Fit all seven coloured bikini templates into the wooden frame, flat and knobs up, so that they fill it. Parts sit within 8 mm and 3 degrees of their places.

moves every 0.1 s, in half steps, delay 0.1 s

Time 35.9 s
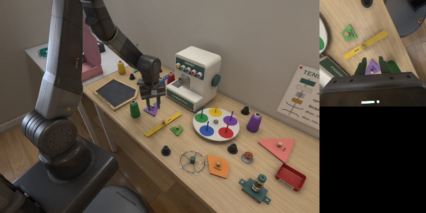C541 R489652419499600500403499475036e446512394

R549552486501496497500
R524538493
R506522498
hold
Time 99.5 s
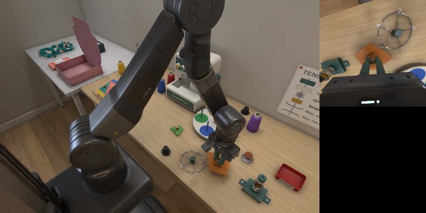C541 R551666354500600500445500584017e516523359

R446422560
R432446577500504500500
R425468589501506502500
R424480595501506502500
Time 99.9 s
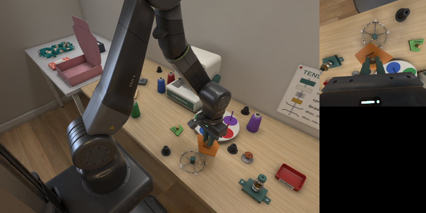C541 R539651368501600499447501585017e498511362

R426488598501508502500
R428490601503508501500
R431492602503510501500
R431492602500510500500
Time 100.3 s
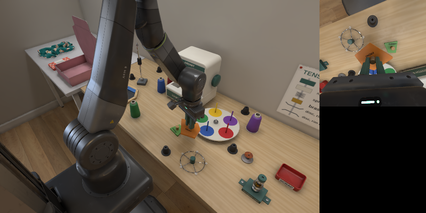C541 R524648389501600500452501588017e485508371

R429492603500508500500
R428490601501508502500
R427488600501508502500
R427486600503506501500
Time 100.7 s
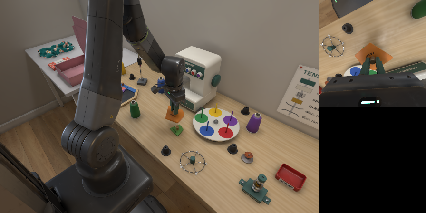C541 R509646411501600499458501591017e474508380

R426486598503506501500
R425486596501506502500
R424488595501504502500
R424490595501504502500
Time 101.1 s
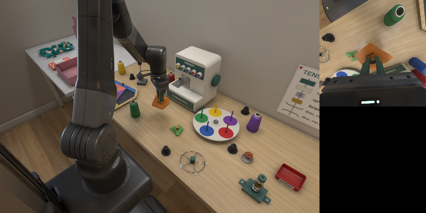C541 R493643431501600499462501593017e463509387

R421494594501506502500
R419500591500506500500
R417504587502504499500
R414510584503504501500
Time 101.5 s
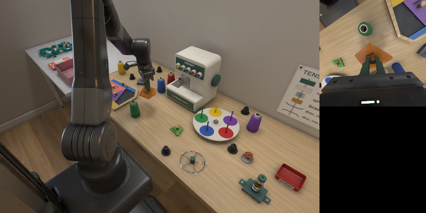C541 R476643451501600499466501594017e454513395

R412518581501504502500
R413524578501504502500
R412532574501504502500
R414538570501504502500
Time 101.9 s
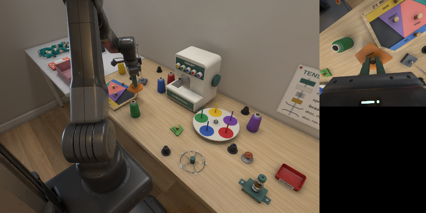C541 R457647469501600499468501595017e444521405

R426548559501504502500
R445552544502504499500
R470544523
R488530508
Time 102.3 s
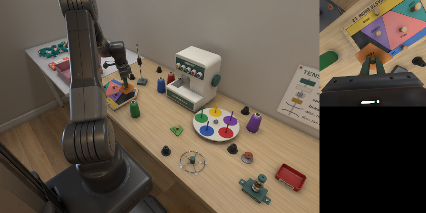C541 R443658481501600499471501596017e435532416

R498514501501500502500
hold
hold
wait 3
R501498494
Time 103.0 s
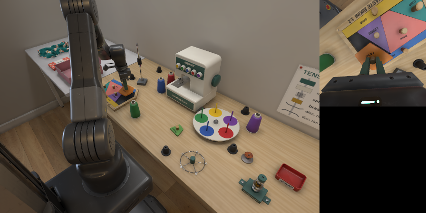C541 R442661482500600500471500596017e434535418

hold
hold
hold
R502512499
R502526499
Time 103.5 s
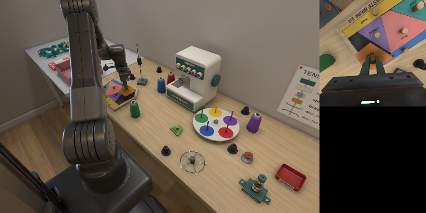C541 R442661481500600500471500596017e434535418

R501530497
R499526498
R501522497
R501516497
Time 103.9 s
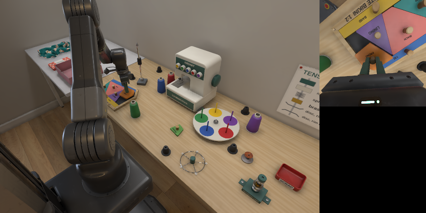C541 R442667481500600500471501596017e434538421

R502510499
R503510501
hold
R502500499
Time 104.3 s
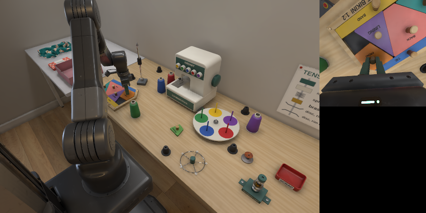C541 R443670481500600500471500596017e434541422

hold
hold
R499498498500500500519
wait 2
R501498497
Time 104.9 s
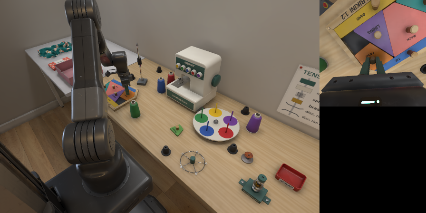C541 R443671482500600499471501596025e434541423

hold
hold
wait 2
R504478495500496500500
R511456488500490500500
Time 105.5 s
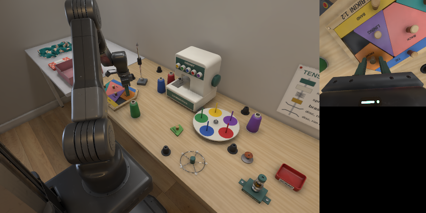C541 R443670481500600499471501596036e434541423

R531440467500472500500
R551438447500454500500
R565450435500442500500
R568468430500436500500
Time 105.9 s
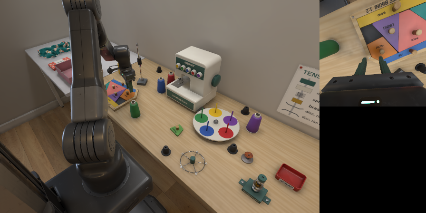C541 R451658474500600500448500585036e438531415

R570478429500434500500
R569480427500434500500
R570482424500436500500
R571486423500436500500
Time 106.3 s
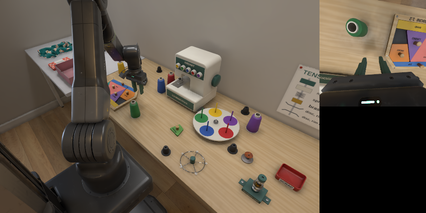C541 R466654459500600500414500551036e447522407

R571488423499434498500
R570490424499434498500
R570492424500436500500
R571492423500436500500
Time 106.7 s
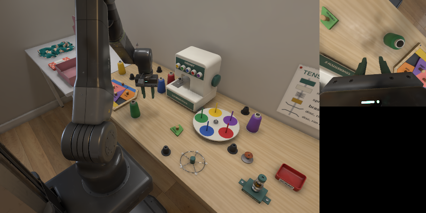C541 R481652443500600500400500506036e456516399

R571494423499434498500
R568496423499434498500
R568498423500434500500
R568502423502434499500
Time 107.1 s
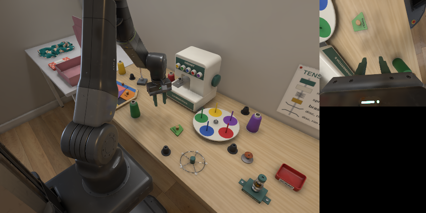C541 R496651427500600500409500459036e465512392

R566510422499434498500
R562516424499436498500
R553532435499444498500
R540546449500458500500
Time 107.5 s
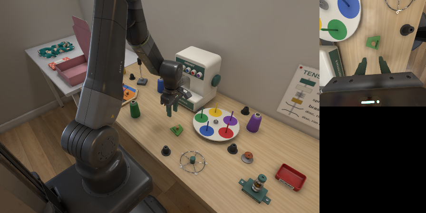C541 R510654411499600501437500422036e475512386

R522544471500474500500
R508530487
R501514497
R499504498
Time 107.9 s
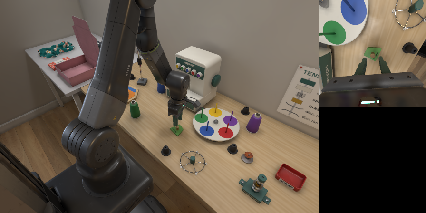C541 R514662405499600500450500413036e484517389

hold
hold
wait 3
R498498501
hold
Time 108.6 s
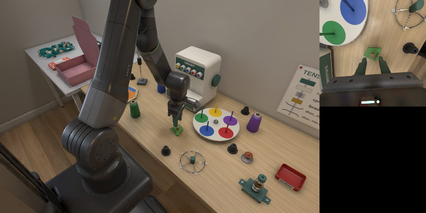C541 R514662405499600500450500413036e484517390

hold
R499500498
hold
R499510498
R498530497
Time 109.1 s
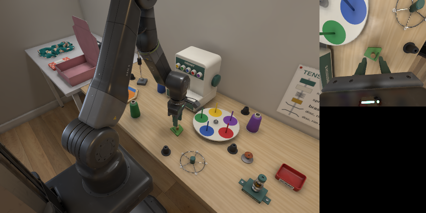C541 R514662406500600500450500413036e484517390

R498542497
R499540498
R499528498
R499516498
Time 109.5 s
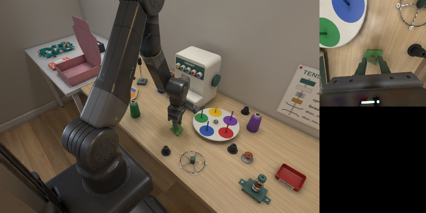C541 R514671406499600500450500413036e487523395

R499506498
hold
hold
R499498498500500500464
hold
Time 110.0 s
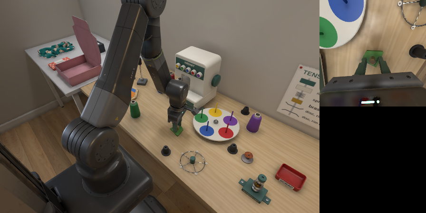C541 R514672405499600500450500413036e489525397

hold
hold
hold
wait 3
R499478498
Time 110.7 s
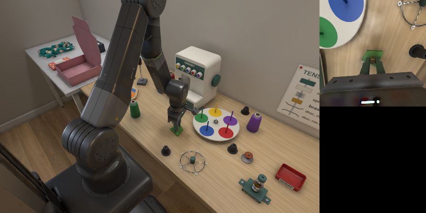C541 R514672405499600500450500413017e489525397

R497454502500506500500
R487426509500522500500
R478410517500540500500
R469420526500556500500
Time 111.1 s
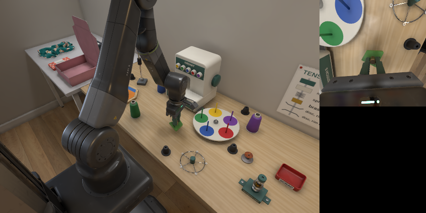C541 R512661407500600500441500419017e483518391

R459442532500564500500
R449456542500568500500
R440460547500568500500
R435466551500568500500
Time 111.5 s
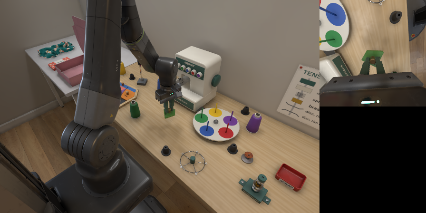C541 R503648415500600500411500455017e471509384

R430468554501568502500
R428472558501568502500
R425474557501566502500
R424480559500566500500
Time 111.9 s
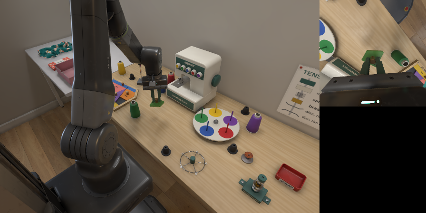C541 R488642427501600500400501503017e460507383

R424484559500566500500
R422490560501566502500
R422492560501566502500
R421498558501566502500
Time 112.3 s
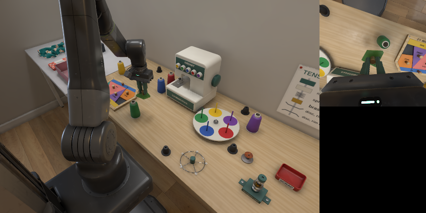C541 R471639440501600500413501550017e451507386

R421502558501566502500
R423508554501566502500
R426514552500568500500
R430522547500568500500
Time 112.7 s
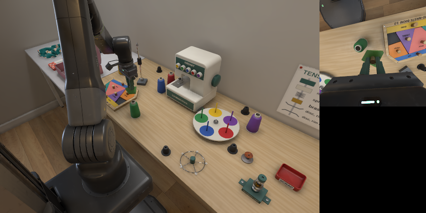C541 R454640452500600499447501585017e443511392

R433530543503568501500
R437540540503568501500
R442548536500566500500
R451558531500556500500
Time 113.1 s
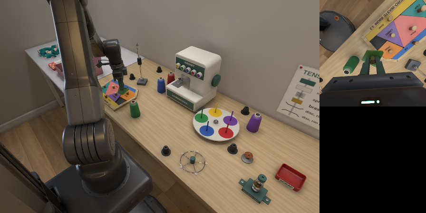C541 R440648462501600499494501600017e435518401

R462562523503544501500
R479550512503526501500
R492532503501510502500
R499516498
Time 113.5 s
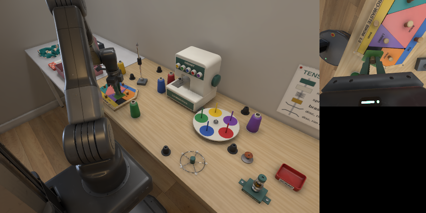C541 R433660467501600500521500598017e429527410

hold
hold
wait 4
R503496498
hold
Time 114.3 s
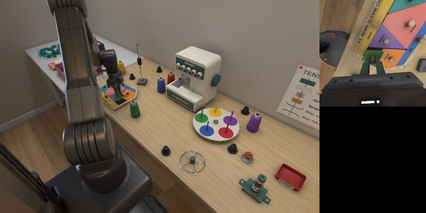C541 R433661467500600500521500598017e429528411

R501498497
hold
R499502498
R502514499
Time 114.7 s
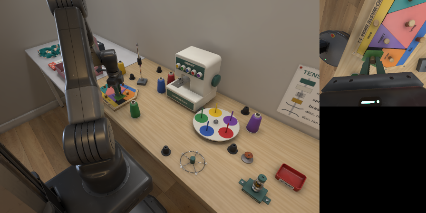C541 R433661466500600500521500598017e429528411

R502526499
R502530499
R501528497
R501522497
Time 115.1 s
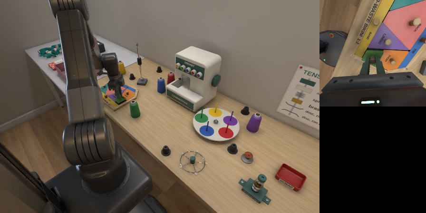C541 R434666467500600499521501598017e428531414

R501516497
R501512497
R499510498
hold
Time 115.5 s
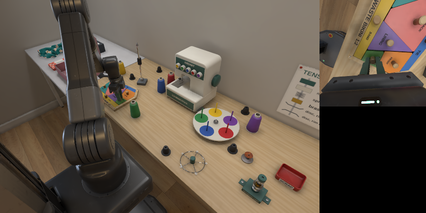C541 R434670466500600500521500598017e428534416

R502500499
R502500499
hold
R501500497500500500519
hold
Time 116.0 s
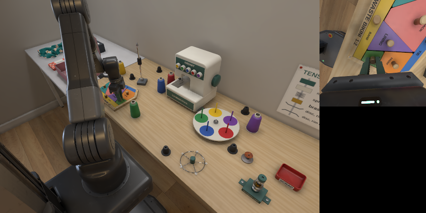C541 R434671466500600500521500598017e428534416

hold
hold
hold
hold
R499478496
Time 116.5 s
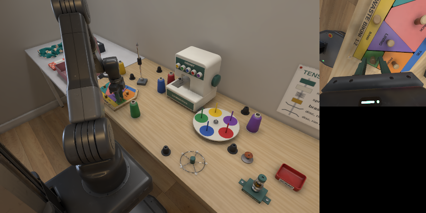C541 R434671466500600499521500598036e428534416

R499456488
R502430470
R501412451
R501404437
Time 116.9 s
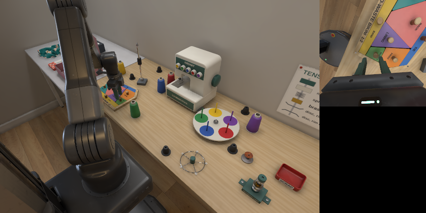C541 R434660462500600500521500598036e429528411

R501408430
R502420431
R501432441
R501452458
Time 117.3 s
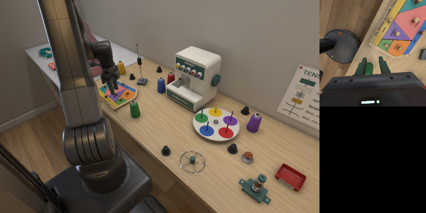C541 R434642448500600500521500598036e431512392

R499472474
R499488488
hold
hold
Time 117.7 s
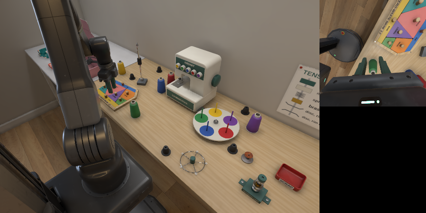C541 R434636444500600500521500598036e433507384

hold
hold
hold
hold
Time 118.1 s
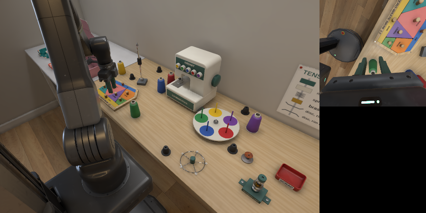C541 R434636444500600500521500598036e433507384

hold
hold
hold
hold
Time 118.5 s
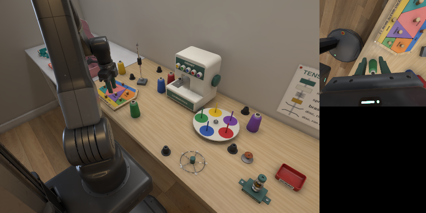C541 R434636444500600500521500598036e433507384

done
